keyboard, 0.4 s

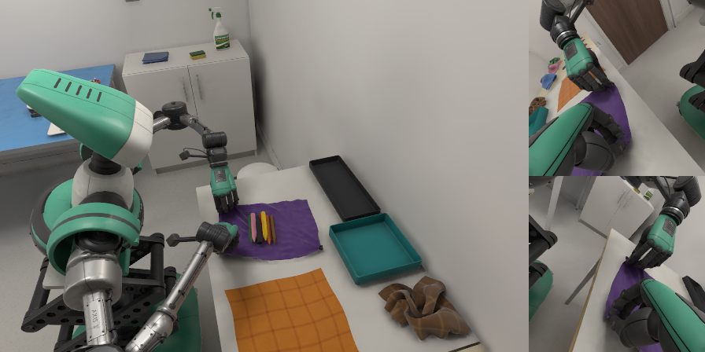R -168 775 624, 0 100 3, -3 -3 100, 0, tips 16 49 120, 22 59 125, 4 56 124, -13 53 121, -28 55 110. L -182 767 802, 1 100 0, -20 0 98, 0, tips 16 -47 121, 22 -59 126, 4 -55 124, -12 -53 122, -28 -54 109. Base. Camera 802, -3 63 78, 100 5 0

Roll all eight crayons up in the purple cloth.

R> d8 r19 s2 k1 l3 L> d8 r14 w2 l3
